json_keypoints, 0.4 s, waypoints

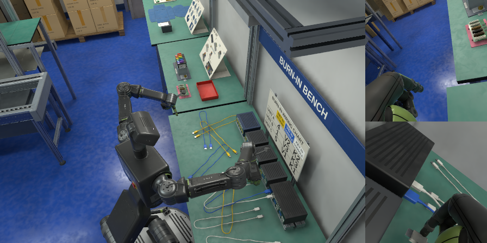R 535 -309 80, 3 -4 -100, -44 -90 2, 3, tips 15 33 124, 16 59 126, 6 45 63, -10 42 56, -22 42 51. L 428 401 202, 17 1 -99, 0 -100 -1, 72, tips 15 12 123, 15 -106 124, 6 -43 75, -10 -40 66, -21 -39 59. Base. Camera -217 -885 1498, 35 62 -70, 83 -55 -8
{"right": {"points": [531.4, -304.5, 199.6, 540.6, -298.7, 79.5, 530.3, -319.7, 80.0], "thumb": [15.1, 33.4, 124.1], "index": [15.6, 58.9, 125.8], "middle": [6.4, 44.8, 63.1], "ring": [-10.1, 42.2, 55.9], "little": [-22.1, 42.2, 50.7]}, "left": {"points": [408.1, 400.5, 319.8, 428.3, 355.4, 201.2, 428.2, 447.2, 201.8], "thumb": [15.2, 12.3, 123.0], "index": [15.5, -105.5, 123.8], "middle": [5.7, -43.5, 74.7], "ring": [-10.0, -40.2, 66.2], "little": [-21.0, -38.7, 59.2]}, "base": [0.0, 0.0, 0.000]}

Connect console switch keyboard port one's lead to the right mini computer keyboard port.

{"right": {"points": [555.3, -315.4, 199.8, 565.7, -311.5, 79.8, 557.0, -329.6, 80.2], "thumb": [16.7, 48.9, 119.4], "index": [17.9, 43.9, 120.2], "middle": [6.3, 44.2, 63.2], "ring": [-10.2, 42.4, 55.8], "little": [-21.6, 41.8, 51.0]}, "left": {"points": [408.0, 400.4, 319.9, 428.2, 355.3, 201.3, 428.0, 447.2, 201.9], "thumb": [15.0, 12.0, 123.1], "index": [15.4, -105.6, 124.0], "middle": [5.7, -43.5, 74.6], "ring": [-10.1, -40.4, 65.9], "little": [-20.7, -38.7, 59.2]}, "base": [0.1, 0.0, 0.000]}
